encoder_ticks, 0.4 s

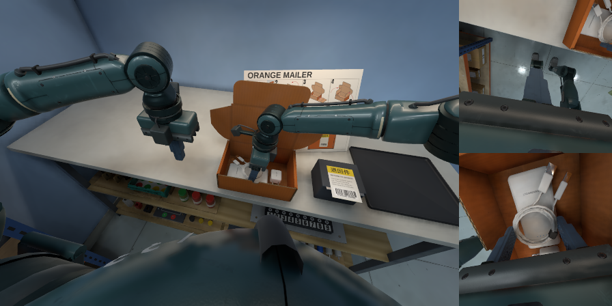R joints 91 13 -110 86 96 -63 -19, 459 12 49, -1 13 -99, 100 0 -1, 69. L joints 88 55 -79 126 94 -98 70, 359 199 190, 0 0 -100, -1 -100 0, 0. Torso joints 431. Base. Camera 107 17 508, 66 14 -74, 21 -98 0
3088,2191,792,3025,3138,1331,1837,69,3051,2677,1147,3481,3123,932,2850,0,431,0,0,2048

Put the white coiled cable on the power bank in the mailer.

3075,2183,770,3014,3131,1356,1836,59,3048,2678,1146,3481,3120,934,2849,0,433,0,0,2048
